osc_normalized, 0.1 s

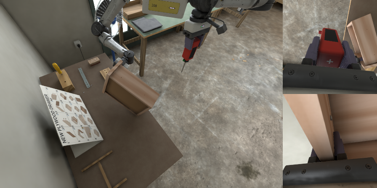R 564 -233 1053, 94 -33 -1, 31 88 -36, 18. L 547 163 1335, 13 15 -98, 61 -79 -4, 42. Base. Camera 1087 8 1700, -53 -6 -85, -18 98 5

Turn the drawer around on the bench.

[-0.016, -0.054, -0.051, 0.052, -0.025, -0.001, 1.00, 0.000, 0.000, 0.000, 0.000, 0.000, 0.000, 0.32, 0.000, 0.000, 0.000]
